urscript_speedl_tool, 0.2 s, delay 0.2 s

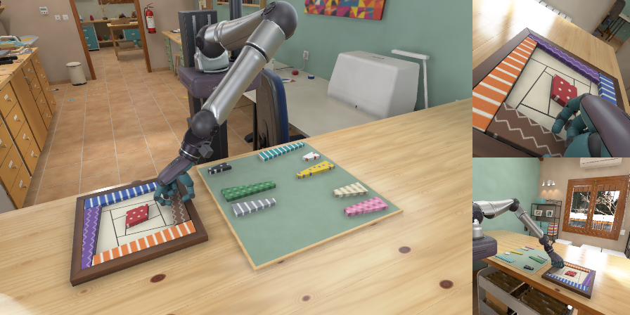R -182 516 615, 6 99 -16, -94 0 -34, 17, tips 17 24 107, 17 68 108, 6 45 63, -10 42 56, -22 42 51. Base. Camera 536, -2 51 86, 100 3 0

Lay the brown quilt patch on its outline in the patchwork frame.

speedl(in_tool([0.000, -0.001, 0.004, 0.00, 0.00, 0.00]), a=5)
rq_move(250)
set_thumb([0.000, 0.000, 0.000])
set_index([0.000, 0.000, 0.000])
set_middle([0.000, 0.000, 0.000])
set_ring([0.000, 0.000, 0.000])
set_little([0.000, 0.000, 0.000])
set_base([0.000, 0.000, 0.00])
